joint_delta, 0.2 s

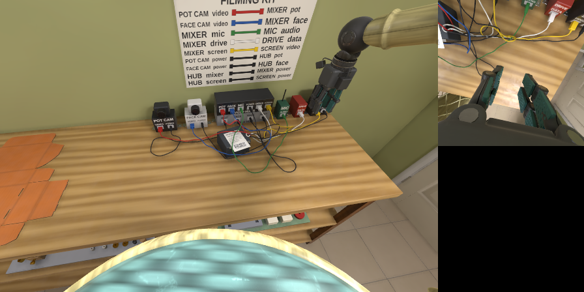R joints 147 44 27 107 -57 -68 22, 700 -350 248, 0 -1 -100, 20 -98 1, 42. Torso joints 694. Base. Head 3 48. Camera 129 3 640, 67 3 -75, 5 -100 0

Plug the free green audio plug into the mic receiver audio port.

done
